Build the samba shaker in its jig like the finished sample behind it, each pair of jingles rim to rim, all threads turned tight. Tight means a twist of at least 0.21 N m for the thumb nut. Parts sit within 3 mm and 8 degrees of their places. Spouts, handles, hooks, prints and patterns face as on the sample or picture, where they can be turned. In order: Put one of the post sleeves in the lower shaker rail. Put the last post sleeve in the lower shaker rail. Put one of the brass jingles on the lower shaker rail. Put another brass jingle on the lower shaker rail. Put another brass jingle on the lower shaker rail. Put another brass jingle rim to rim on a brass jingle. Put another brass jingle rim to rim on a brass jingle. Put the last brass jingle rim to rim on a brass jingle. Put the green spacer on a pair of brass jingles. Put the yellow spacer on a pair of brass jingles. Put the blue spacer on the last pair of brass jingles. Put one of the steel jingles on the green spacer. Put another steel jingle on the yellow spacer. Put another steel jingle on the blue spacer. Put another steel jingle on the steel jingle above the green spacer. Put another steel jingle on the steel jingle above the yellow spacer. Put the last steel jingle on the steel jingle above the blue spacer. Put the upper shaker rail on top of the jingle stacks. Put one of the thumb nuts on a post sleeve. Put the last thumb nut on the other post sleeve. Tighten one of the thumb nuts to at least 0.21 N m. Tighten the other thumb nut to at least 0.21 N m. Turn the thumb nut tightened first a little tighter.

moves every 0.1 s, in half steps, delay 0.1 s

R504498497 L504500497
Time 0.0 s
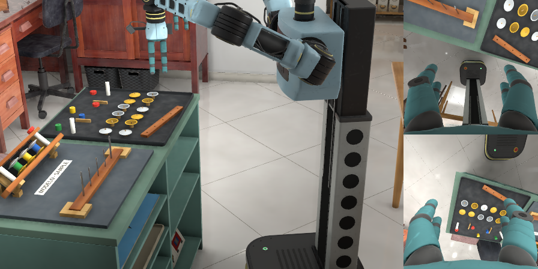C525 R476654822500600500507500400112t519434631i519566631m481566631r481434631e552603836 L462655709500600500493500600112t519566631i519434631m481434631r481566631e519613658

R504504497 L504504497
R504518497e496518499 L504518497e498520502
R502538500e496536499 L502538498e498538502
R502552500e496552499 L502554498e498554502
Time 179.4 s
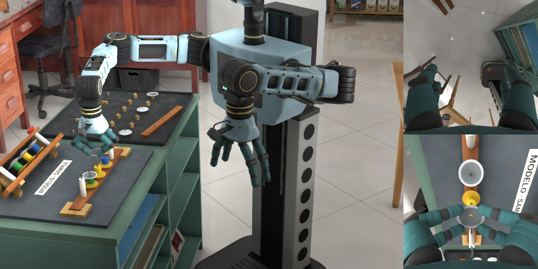C525 R416712662500600501402500521019t519482609i519518609m481518609r481482609e427652737 L518667556500600500433500574112t519566631i519434631m481434631r481566631e578634598

hold
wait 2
R501500504
R499500504
hold
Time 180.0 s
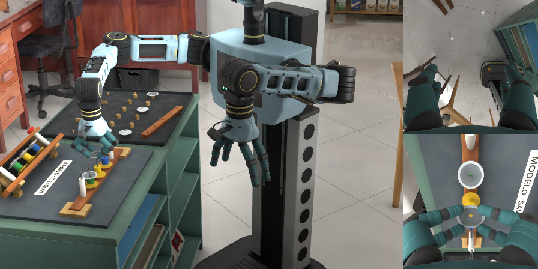C525 R415713661500600500402500521019t519482609i519518609m481518609r481482609e427651737 L518667556500600500433500574112t519566631i519434631m481434631r481566631e578634598

hold
hold
R503500504
R503502504
R502506502
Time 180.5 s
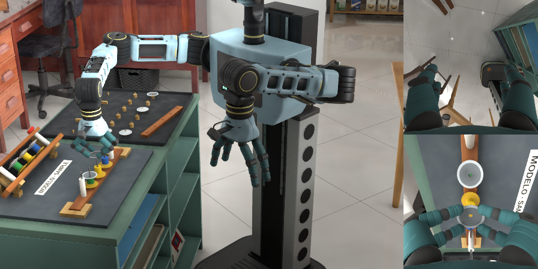C525 R415713662500600500402500521019t519482609i519518609m481518609r481482609e427651737 L518667556500600500433500574112t519566631i519434631m481434631r481566631e578634598

R502510502
R502516502
R500522502
R500530502
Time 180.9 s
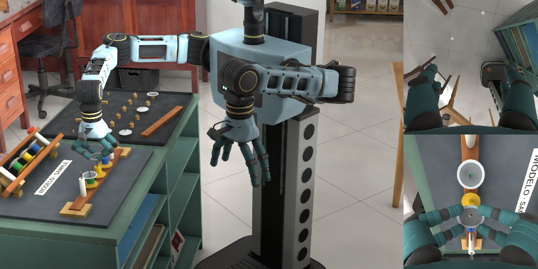C525 R415715662500600500402500521019t519482609i519518609m481518609r481482609e427652737 L518667556500600500433500574112t519566631i519434631m481434631r481566631e578634598

R500536502
R500530502
R501522504
Rt500500499i500500499m500499499r500501499
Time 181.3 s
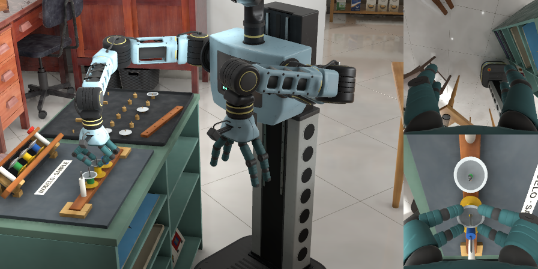C525 R415721662500600500402500521019t519482609i519518609m481518609r481482609e427654737 L518667556500600500433500574112t519566631i519434631m481434631r481566631e578634598

Rt500496500i500504500m500503500r500497500
Rt500494500i500506500m500506500r500494500
Rt500493500i500507500m500506500
Rt500496500i500504500
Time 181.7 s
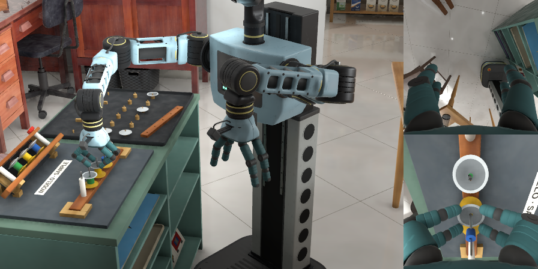C525 R415722662500600500402500521027t519478609i519521609m481521609r481478609e427655737 L518667556500600500433500574112t519566631i519434631m481434631r481566631e578634598

hold
hold
R500496502
R500486502
R500476502
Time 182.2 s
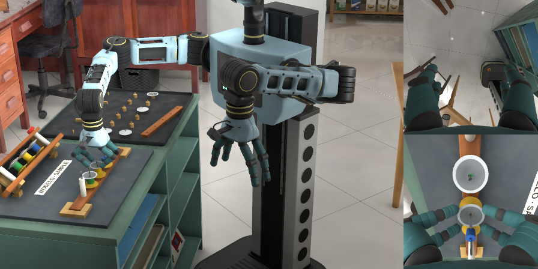C525 R415721662500600500402500521032t519475609i519524609m481524609r481476609e427655737 L518667556500600500433500574112t519566631i519434631m481434631r481566631e578634598

R502478502
hold
hold
R500498502
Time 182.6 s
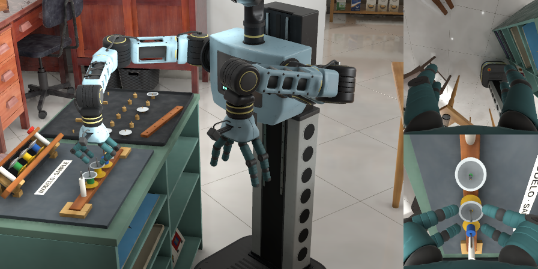C525 R415718662500600500402500521032t519475609i519524609m481524609r481476609e427654737 L518667556500600500433500574112t519566631i519434631m481434631r481566631e578634598

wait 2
R500492502
R500484502
R500470502
R500458502
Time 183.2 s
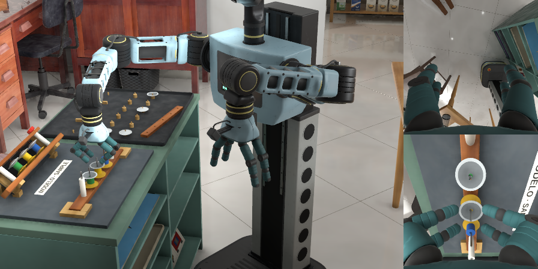C525 R415717662500600500402500521032t519475609i519524609m481524609r481476609e427654737 L518667556500600500433500574112t519566631i519434631m481434631r481566631e578634598

R501446504
R502444502
R502452502
R502464502
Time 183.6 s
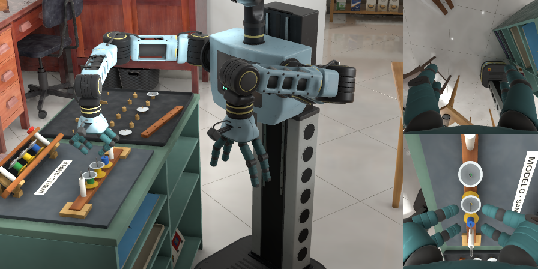C525 R415709662500600500402500521032t519475609i519524609m481524609r481476609e427651738 L518667556500600500433500574112t519566631i519434631m481434631r481566631e578634598

R500478502
hold
hold
hold
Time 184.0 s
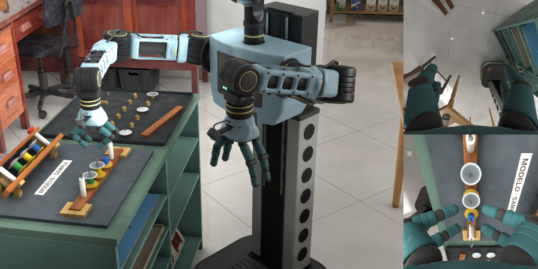C525 R415705662500600500402500521032t519475609i519524609m481524609r481476609e427649738 L518667556500600500433500574112t519566631i519434631m481434631r481566631e578634598

B500501499
B502508494
B505521484
B508536473
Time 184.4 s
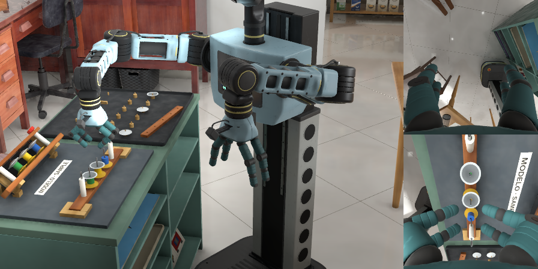C525 R415705662500600500403500522032t519475609i519524609m481524609r481476609e428649737 L516667556500600500434500575112t519566631i519434631m481434631r481566631e578634597

B511547464
R507498494 B513553459
Re500496500 B513554459
B512550462
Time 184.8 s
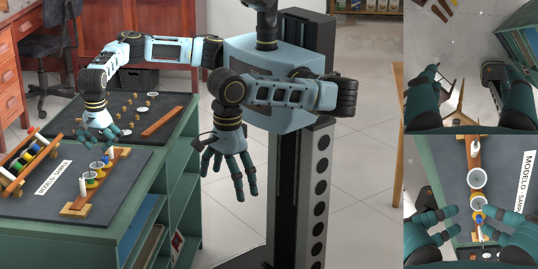C525 R420705657500600500405500533032t519475609i519524609m481524609r481476609e439649732 L509667540500600500442500582112t519566631i519434631m481434631r481566631e575634578

B510541469
B506528478
B502513490
hold
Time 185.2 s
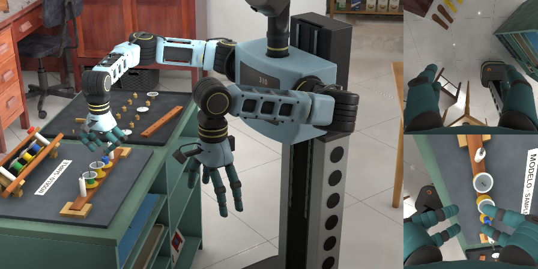C525 R423705653500600501408500540032t519475609i519524609m481524609r481476609e449649727 L502668529500600501449500586112t519566631i519434631m481434631r481566631e570633560

hold
hold
hold
hold
